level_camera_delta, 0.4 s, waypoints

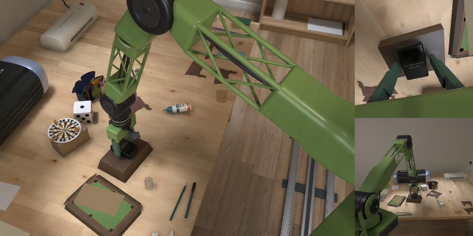R -182 1070 851, 0 100 0, -52 0 -86, 74. Camera 1146, 1 73 68, 100 -1 0

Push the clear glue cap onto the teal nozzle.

R528472469479529495500
